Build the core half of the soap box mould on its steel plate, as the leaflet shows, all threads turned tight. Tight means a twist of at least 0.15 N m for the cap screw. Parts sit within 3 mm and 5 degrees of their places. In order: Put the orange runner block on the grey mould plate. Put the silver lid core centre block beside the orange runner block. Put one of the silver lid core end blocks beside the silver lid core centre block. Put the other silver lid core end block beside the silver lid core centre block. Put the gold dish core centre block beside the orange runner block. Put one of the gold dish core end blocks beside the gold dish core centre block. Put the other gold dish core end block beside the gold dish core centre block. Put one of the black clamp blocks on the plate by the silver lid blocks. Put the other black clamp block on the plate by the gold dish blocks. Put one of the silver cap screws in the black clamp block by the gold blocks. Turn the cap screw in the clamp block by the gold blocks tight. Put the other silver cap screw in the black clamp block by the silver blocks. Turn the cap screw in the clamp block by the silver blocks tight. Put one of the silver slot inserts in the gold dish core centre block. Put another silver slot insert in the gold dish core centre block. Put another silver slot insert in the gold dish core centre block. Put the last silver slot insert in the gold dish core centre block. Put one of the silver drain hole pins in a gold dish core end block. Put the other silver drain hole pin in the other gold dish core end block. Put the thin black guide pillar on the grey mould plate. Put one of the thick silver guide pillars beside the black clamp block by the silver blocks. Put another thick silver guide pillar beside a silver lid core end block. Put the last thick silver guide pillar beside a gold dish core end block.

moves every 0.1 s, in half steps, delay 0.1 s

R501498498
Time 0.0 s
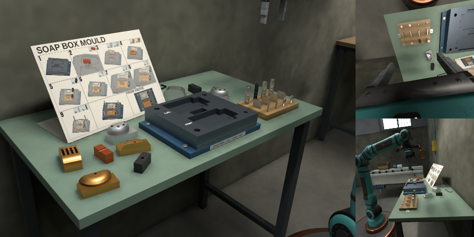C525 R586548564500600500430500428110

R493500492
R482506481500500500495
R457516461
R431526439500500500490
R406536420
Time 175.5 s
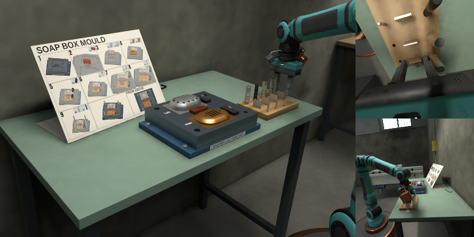C525 R605616565500600500436500576042

hold
hold
R499498498501500502460
R499498498501500502460
R499498498500500500462
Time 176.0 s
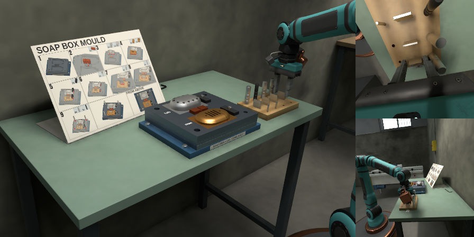C525 R605616565500600500436500576038

hold
R501488498
R501474498
R496450493
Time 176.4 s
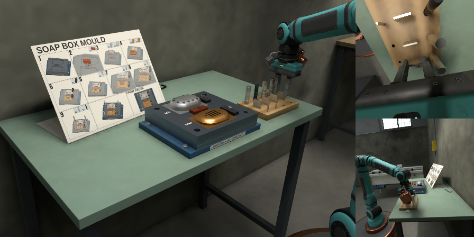C525 R605616565500600500436500576033

R486426483
R463414461
R433418431
R406432405
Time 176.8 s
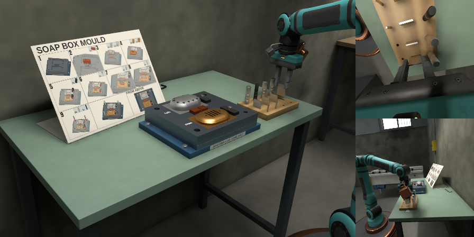C525 R603607563500600500436500577033

R389452390
R383464383
R380474380
R379476378
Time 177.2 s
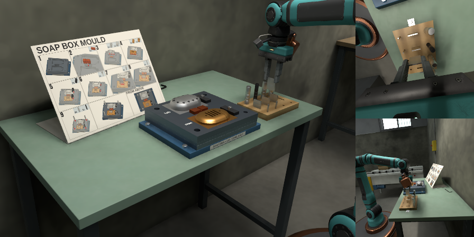C525 R587597547501600500436500577033

R379478378
R380476380
R380476380
R380476380
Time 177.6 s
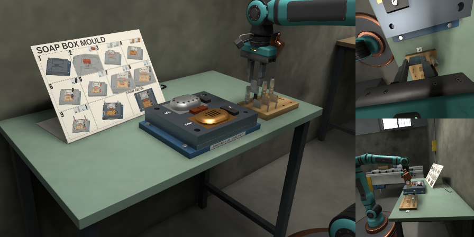C525 R567594528501600500436500577033

R380476380
R385480383
R391484389
R409500407
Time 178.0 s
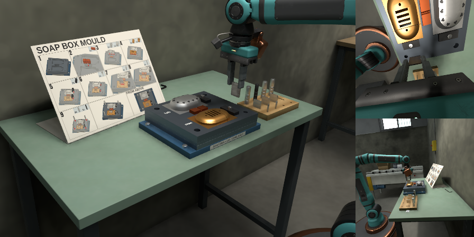C525 R547590508501600501436500577033

R431520431
R457534457
R478536477
R493526492
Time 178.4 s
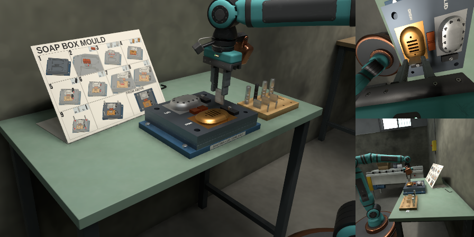C525 R535592496501600500436500576033

R499514498
hold
hold
hold
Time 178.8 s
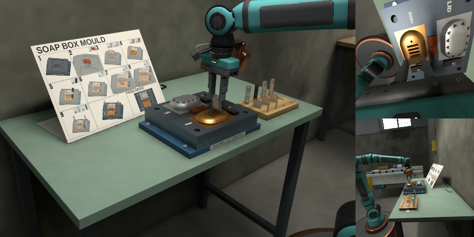C525 R533595495500600500436500577033

hold
R502502499
R502506499
R502510499501500502500
R501514498
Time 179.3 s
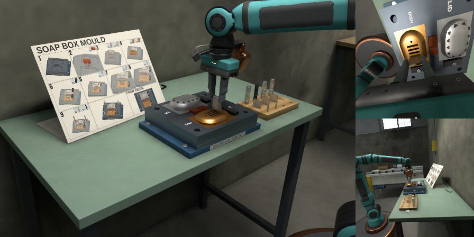C525 R533596495500600500436500576033

R501520498
R501528498
R502536499
R502540499
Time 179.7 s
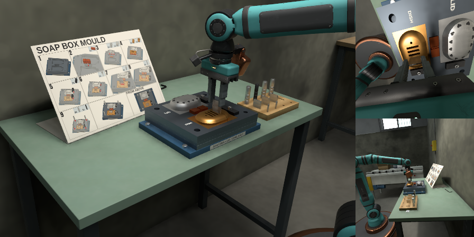C525 R533600495499600500436500576033

R502536499
R502528499
R502516499
hold
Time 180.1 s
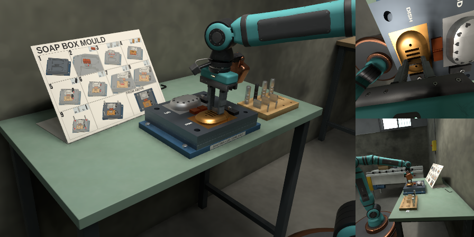C525 R533606495499600500436500576033

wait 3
R500502500500500500510
R500502500500500500508
hold
hold
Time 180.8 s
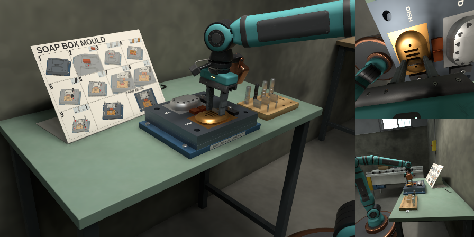C525 R533607495500600500436500576042

R501496498
R501482498
R507462502
R522432516
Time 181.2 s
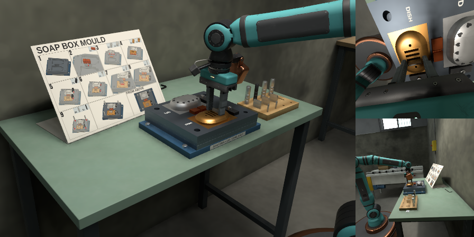C525 R533606495500600500436500576041

R541418538
R569424567
R595444590
R612468608
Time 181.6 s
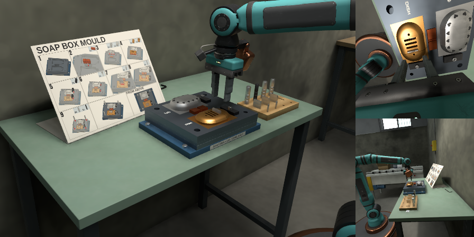C525 R539595500500600500436500576041

R619484614
R622496618
R622500618
R622504618
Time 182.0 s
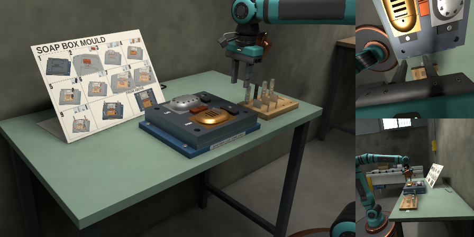C525 R557591518499600499436500576041

R622506618
R619512616
R614522612
R607536603
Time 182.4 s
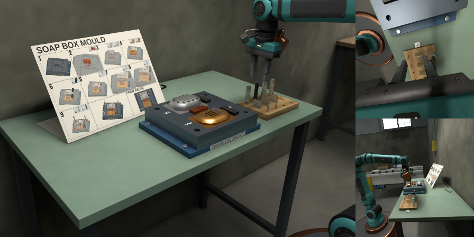C525 R576592537499600499436500576041

R595554592
R577576573
R556590552
R532590530
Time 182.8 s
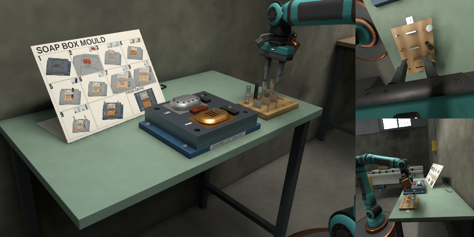C525 R592600553499600499436500576041

R516580512
R505558503
R502538499
R499520498502500499500
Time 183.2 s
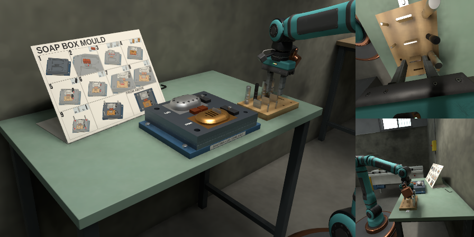C525 R596614557499600499436500576041

hold
R501500498
hold
hold
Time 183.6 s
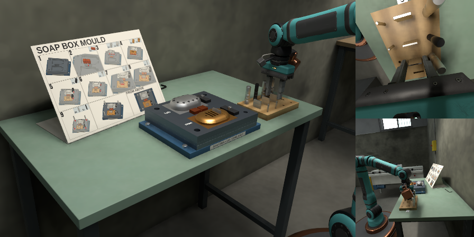C525 R596616557500600500436500576041

R499498498500500500460
hold
hold
hold
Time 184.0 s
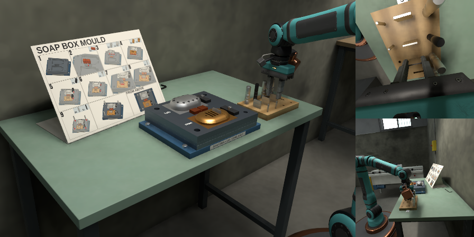C525 R596616557500600500436500576033

hold
R501486498
R501470498
R496444493
R485420484
R461408460
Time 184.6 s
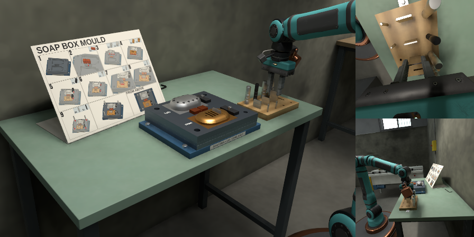C525 R596611557500600500436500576033

R433406431
R409418407
R396432392
R388444386
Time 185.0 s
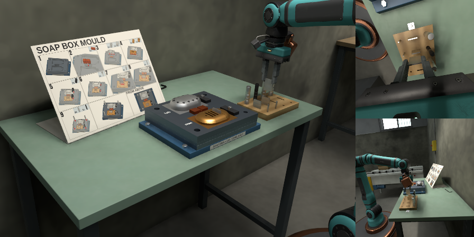C525 R585597546500600501436500577033

R387450382
R385452383
R385452383
R385454383
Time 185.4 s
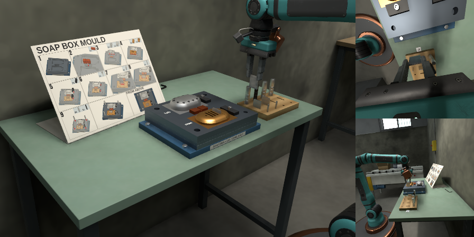C525 R566589528500600501436500577033

R385458383
R387466384
R390478387
R397504396
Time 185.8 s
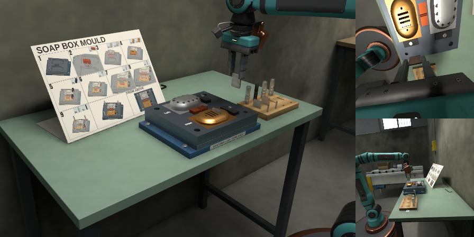C525 R547582509500600501436500577033

R409532407
R433556431
R457568457
R481562479
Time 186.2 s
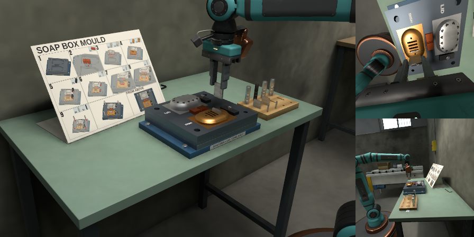C525 R533587495500600500436500576033

R493548492
R499528496
hold
R502504499
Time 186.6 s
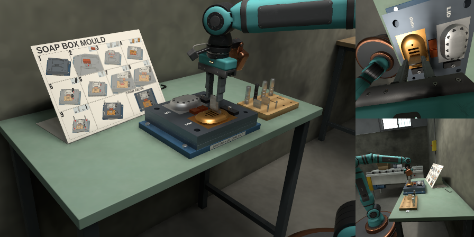C525 R531595493500600500436500576033

hold
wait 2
R502500499
R502504499
R502508499
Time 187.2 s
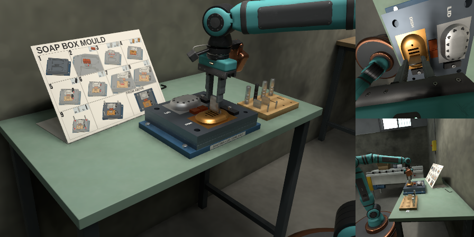C525 R531596493500600500436500576033

R502514499
R502522499
R502530499
R502536499
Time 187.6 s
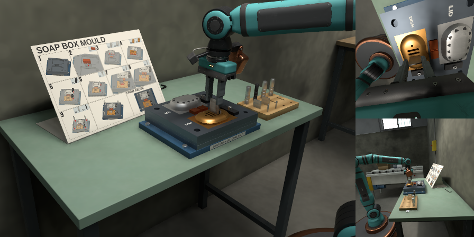C525 R531598493500600500436500576033

R502538499
R502534499
R501528498
R501516498
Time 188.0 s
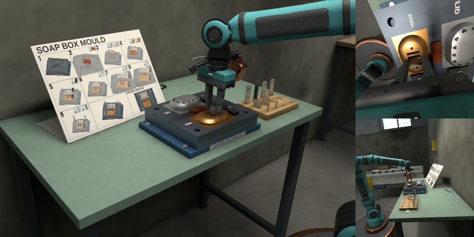C525 R531605493500600500436500576033

hold
hold
R502500499500500500510
R502500499501500502508
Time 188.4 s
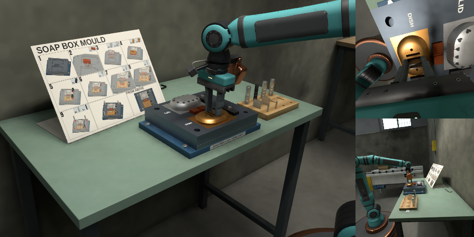C525 R531607493500600500436500576033

hold
hold
R502498499500500500500
R502488499
R504470501
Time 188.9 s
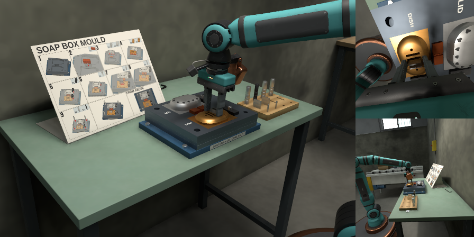C525 R531607493499600500436500576041

R513444509
R526424523
R551424551
R578438577
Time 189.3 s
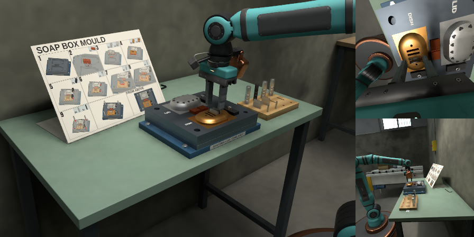C525 R533600494500600500435500576041

R598460595
R607478605
R611490608
R611500610
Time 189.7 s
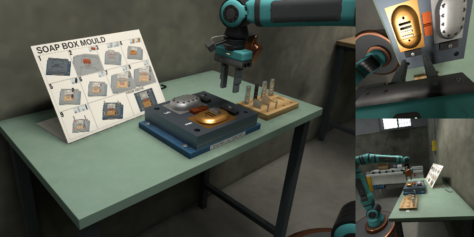C525 R547592508499600499436500576041

R611504610
R611508610
R608516607
R602526603
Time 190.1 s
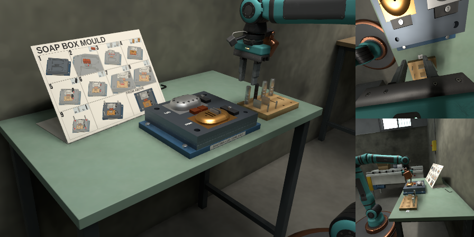C525 R564592527499600499436500576041

R596542594
R586556584
R569574567
R548584548
